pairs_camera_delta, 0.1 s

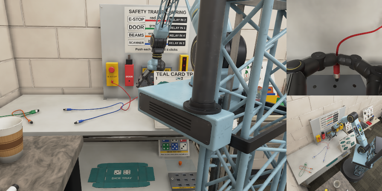R 72 -67 1343, -6 93 35, -100 -5 -5, 0, tips 0 -6 158, 30 107 170, 0 14 160, -30 107 170. Camera 474, 1 -95 -30

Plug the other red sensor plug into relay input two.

position x=+6 y=+2 z=+6 rotation rx=-0.1 ry=-2.5 rz=-0.7 grip=+1 thumb thumb_x=+0 thumb_y=+11 thumb_z=-8 index index_x=+0 index_y=-3 index_z=+2 middle middle_x=+0 middle_y=-17 middle_z=-11 ring ring_x=+0 ring_y=-3 ring_z=+2
